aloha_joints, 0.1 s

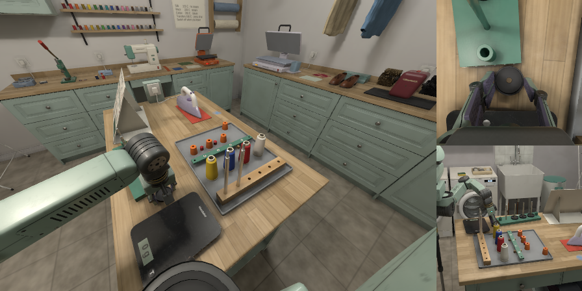R joints -76 101 72 142 84 89 99, 572 26 904, 26 6 -96, 22 -98 0, 58. Torso joints 617. Base. Head -24 40. Camera 234 -34 1356, 70 -31 -64, -40 -91 0
[-1.327, 1.770, 1.257, 2.480, 1.473, 1.557, 1.735, 0.48, 0.617, 0.000, 0.000, 0.000, -0.416, 0.697]

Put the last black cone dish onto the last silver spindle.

[-1.330, 1.806, 1.147, 2.425, 1.367, 1.603, 1.786, 0.46, 0.617, 0.000, 0.000, 0.000, -0.414, 0.696]
